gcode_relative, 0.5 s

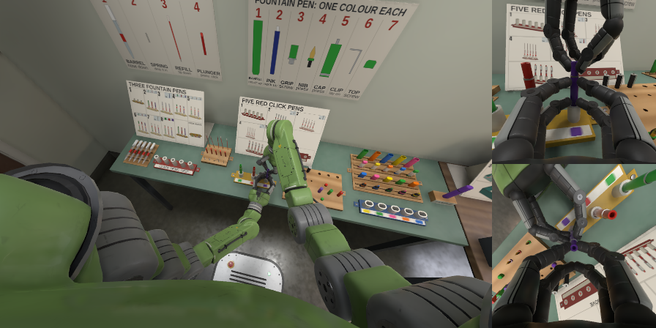R 540 -7 100, 1 0 -100, 64 77 0, 3, tips 18 -9 146, 18 10 146, -18 5 145, -18 -4 145. L 516 7 54, 99 -15 -2, -15 -99 0, 6, tips 19 11 145, 18 -11 145, -18 -11 145, -18 11 144. Base. Camera 98 15 838, 51 11 -85, 22 -98 0

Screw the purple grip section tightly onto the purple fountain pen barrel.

T1 G91 G1 X-4.3 Y-3.5 Z0.0 A-0.1 B-0.2 C-17.6 S0.0
T2 G91 G1 X0.0 Y0.0 Z0.0 A0.0 B0.0 C0.0 S0.0
T2 M100 (index) 0.0 -2.2 1.2
T2 M100 (middle) 0.0 -2.3 0.6
T2 M100 (ring) 0.0 1.2 0.4
